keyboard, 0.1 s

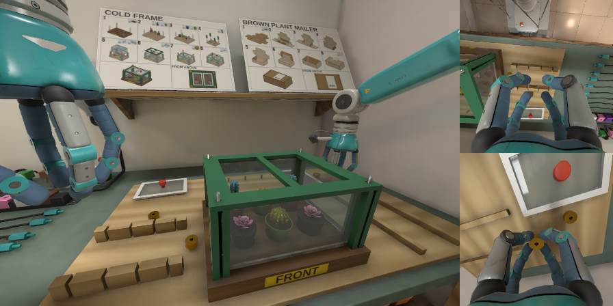R 346 202 460, 0 100 0, 77 0 64, 18, tips 0 -15 122, 15 0 123, 0 17 122, -16 0 122. L -155 69 134, 0 100 0, -48 0 -88, 29, tips 0 21 123, 21 0 123, 0 -21 123, -21 0 123. Base. Camera 1109, 0 29 96, 100 0 0

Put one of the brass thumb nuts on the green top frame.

R> a14 r18 s11 q9 x15
